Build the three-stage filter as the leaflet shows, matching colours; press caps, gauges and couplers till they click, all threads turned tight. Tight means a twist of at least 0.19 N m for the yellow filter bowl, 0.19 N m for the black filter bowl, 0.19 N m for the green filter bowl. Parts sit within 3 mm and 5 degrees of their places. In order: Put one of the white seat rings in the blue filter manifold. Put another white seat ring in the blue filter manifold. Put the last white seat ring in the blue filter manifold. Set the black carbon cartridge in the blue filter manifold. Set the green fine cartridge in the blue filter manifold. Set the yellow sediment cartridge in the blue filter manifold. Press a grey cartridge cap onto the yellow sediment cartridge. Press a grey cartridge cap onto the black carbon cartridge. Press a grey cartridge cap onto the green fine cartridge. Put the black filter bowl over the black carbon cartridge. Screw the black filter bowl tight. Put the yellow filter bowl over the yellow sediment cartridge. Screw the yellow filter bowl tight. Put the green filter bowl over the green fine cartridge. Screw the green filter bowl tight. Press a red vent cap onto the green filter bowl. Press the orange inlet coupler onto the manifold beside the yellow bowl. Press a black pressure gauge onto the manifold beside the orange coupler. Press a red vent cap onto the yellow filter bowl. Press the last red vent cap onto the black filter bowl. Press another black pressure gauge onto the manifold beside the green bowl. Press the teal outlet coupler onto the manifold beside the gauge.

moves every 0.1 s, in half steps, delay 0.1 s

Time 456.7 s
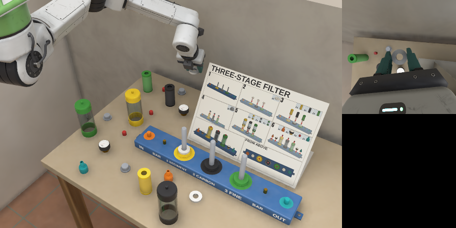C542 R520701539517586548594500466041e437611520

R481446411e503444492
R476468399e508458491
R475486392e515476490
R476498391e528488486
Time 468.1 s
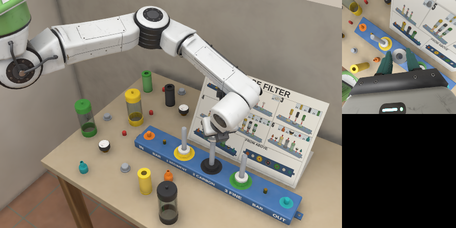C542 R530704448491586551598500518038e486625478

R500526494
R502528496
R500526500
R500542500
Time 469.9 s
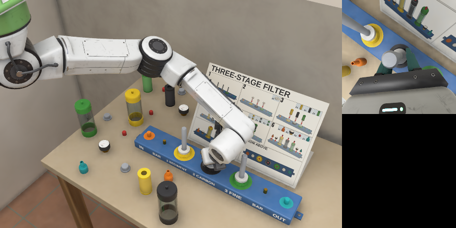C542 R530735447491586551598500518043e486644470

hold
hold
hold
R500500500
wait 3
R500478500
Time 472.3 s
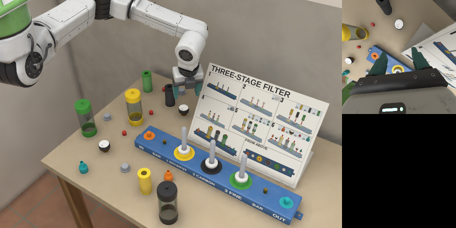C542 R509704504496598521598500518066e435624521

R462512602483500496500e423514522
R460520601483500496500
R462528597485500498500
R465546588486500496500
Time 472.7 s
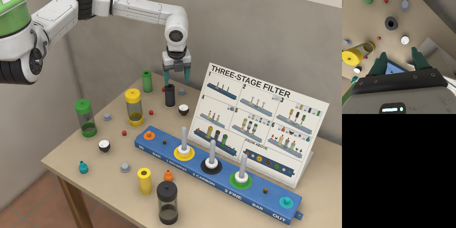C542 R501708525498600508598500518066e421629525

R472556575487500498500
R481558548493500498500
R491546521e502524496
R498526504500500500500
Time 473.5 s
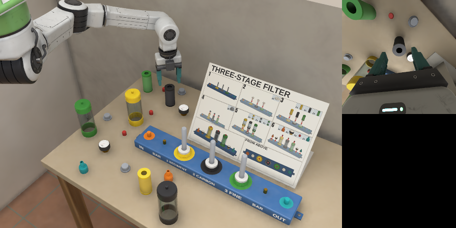C542 R495721539500600500598500518066e418638524

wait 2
R500500500
R500502500
R500514500
R499530498
R500548497
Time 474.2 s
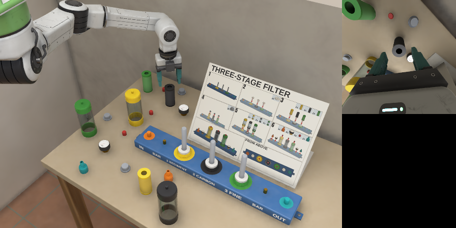C542 R495724539500600500598500518066e418640523

R502558499
R500554500
R498542501
R500522500
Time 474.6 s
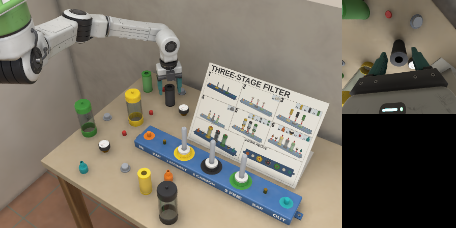C542 R495735539500600500598500518066e421647521

hold
hold
R500500500500500500472
Re501490502
hold
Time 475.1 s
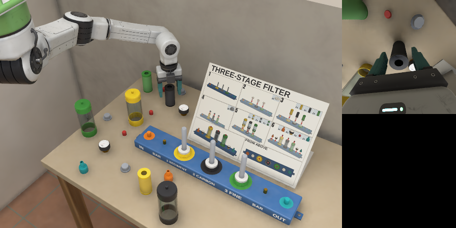C542 R496736539500600500598500518066e421647521

hold
hold
hold
hold
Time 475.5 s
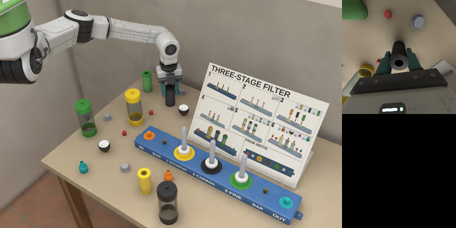C542 R496736539500600500598500518042e421646521

hold
R500478497
R503454492
R509428477
R514414458
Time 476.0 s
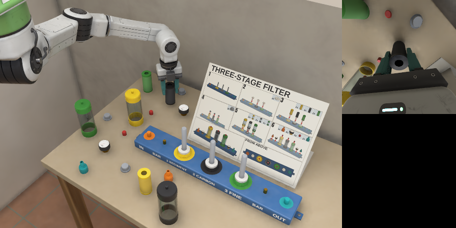C542 R496730537500600500598500518042e420642522

R521414439
R528426425e515454505
R533438413e525458502
R535448409e537470497
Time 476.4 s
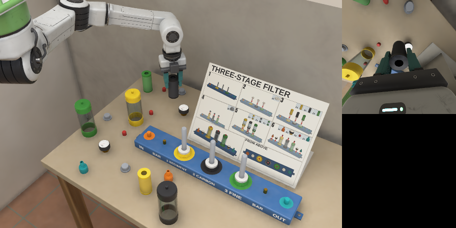C542 R501713524500600500598500518042e422632524

R537458402e542482493
R538462401e549484489
R538468398e552486487
R538470398e559482483
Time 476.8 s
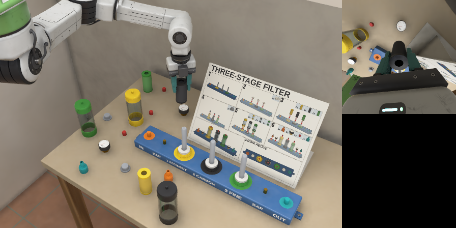C542 R509704503500600500598500518042e432628522

R538470401
R538468401
R538470398
R538470398
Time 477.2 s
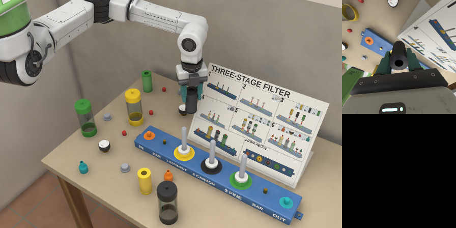C542 R517698482500600500598500518042e446626516

R538472398e569486461
R537474399e573484455
R540478399e570488450
R536484405e566498448
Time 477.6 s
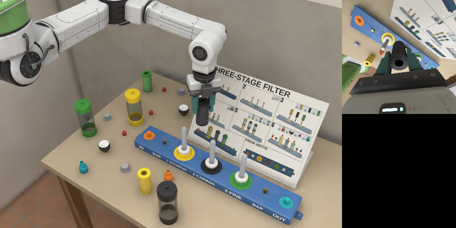C542 R525693460500600500598500518042e461624507

R528494425e550500457
R515514453e532510472
R509508479
R502502493
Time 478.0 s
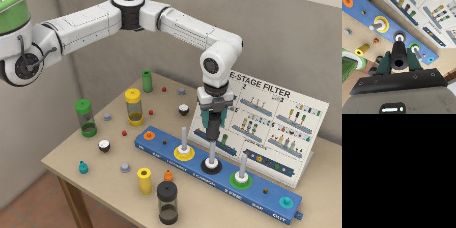C542 R530693446500600500598500518042e469624500

hold
hold
hold
R500498500
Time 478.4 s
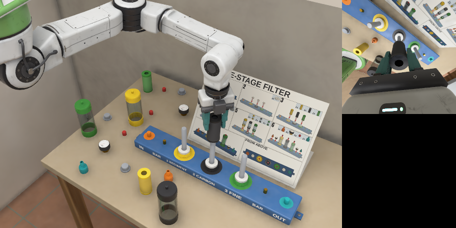C542 R531693446500600500598500518042e469624500

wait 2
R500512500
R500524500
R500526500
R500524500
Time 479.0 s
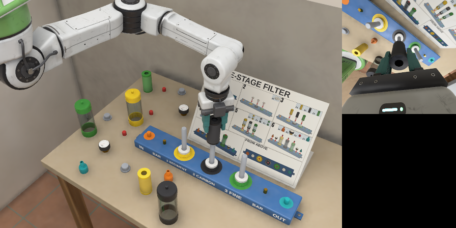C542 R531697446500600500598500518042e469627500

R500536500
R500554500
R499570498e502534493
R499574498e502538490
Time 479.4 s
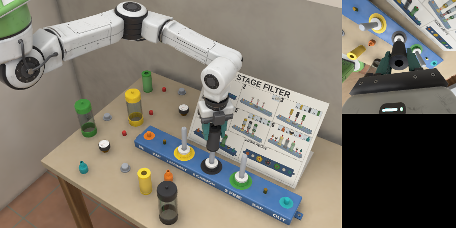C542 R531707446500600500598500518042e469633499

R500570500e502536490
R500562500
R500544500
R499524498
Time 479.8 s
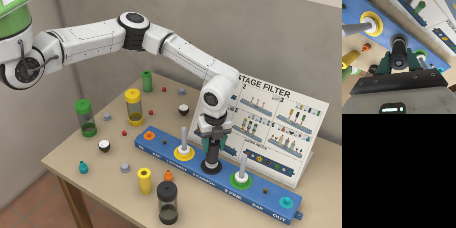C542 R531721446500600500598500518042e470640497

R500510500
hold
hold
R500500500500500500515
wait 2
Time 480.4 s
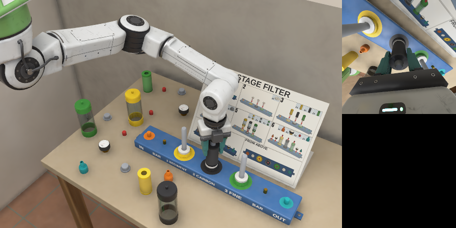C542 R531722446500600500598500518042e470641497

hold
hold
hold
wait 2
R500480500
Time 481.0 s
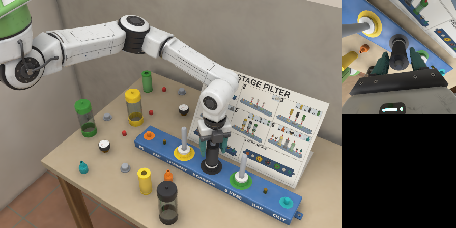C542 R531722446500600500598500518057e470641497

R498458501
R497434505
R492422515e490448522
R479434542e469454538
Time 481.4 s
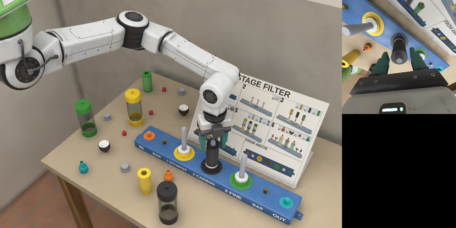C542 R530712447500600500598500518057e468634500

R462458573e447468552
R454482590
R451498596
R449508597
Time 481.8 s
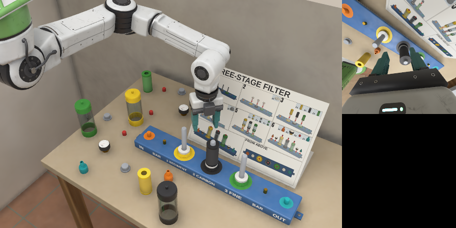C542 R522704462500600500598500518057e454629511

R449514594
R451516596e424500537
R451516596500500500509e427494532
R451514596
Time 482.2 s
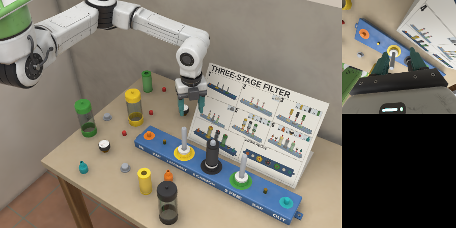C542 R512707483500600500598500518057e438630520

R451516596
R451516596
R451516596
R451516596e441500511
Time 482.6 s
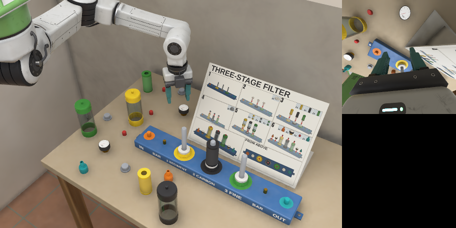C542 R501711503500600499598500518060e422632524

R451516596
R451516596
R451516596
R451516596e460502503
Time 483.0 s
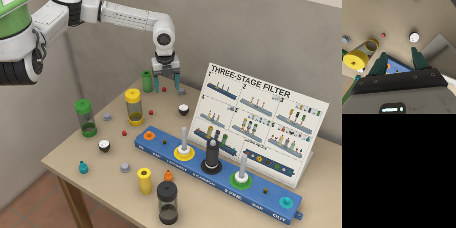C542 R491714524500600499598500518066e410633525

R451514596e464500502
R451514596
R452516594
R452516594
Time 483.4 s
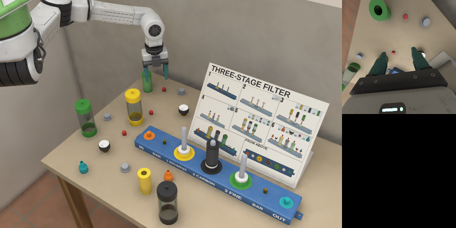C542 R480718544500600499598500518066e403635525

R454514588
R463512570
R475508548
R488502523e503496500
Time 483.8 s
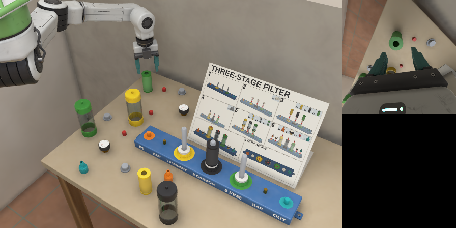C542 R471721561500600499598500518066e402638525

hold
hold
hold
hold
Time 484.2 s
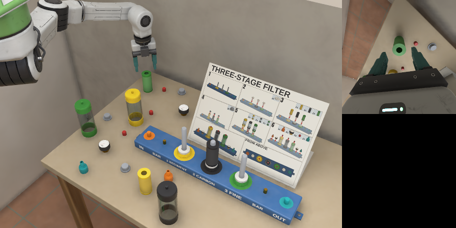C542 R471721563500600500598500518066e402637525

R500500500
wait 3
R500514500
R500530500
R502548499
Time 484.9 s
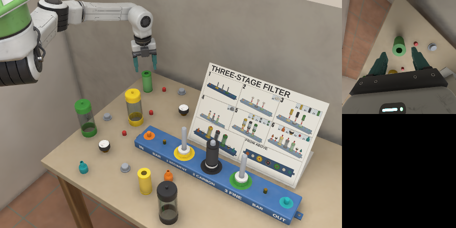C542 R471723563500600500598500518066e402639525

R500556500
R500554500
R501540502
R500522500
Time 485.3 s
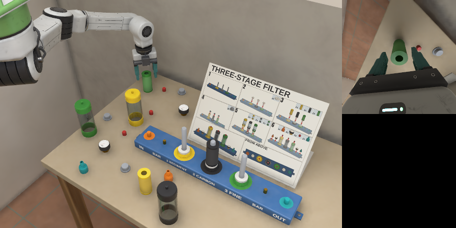C542 R471734563500600499598500518066e405646523

hold
hold
R500498500501500502472
hold
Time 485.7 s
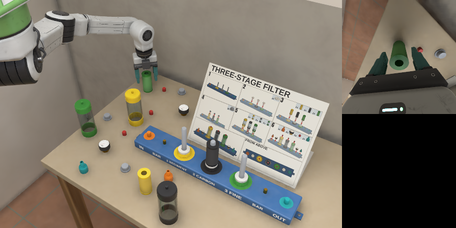C542 R471736563500600500598500518066e406647523

hold
hold
hold
hold
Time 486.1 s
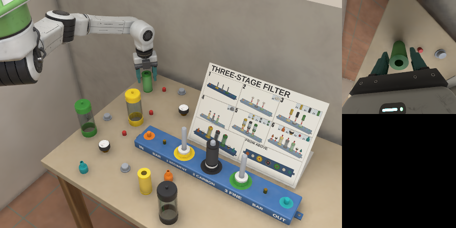C542 R471736563499600500598500518049e406647523

hold
hold
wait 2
R502480499
R503458495e488470508
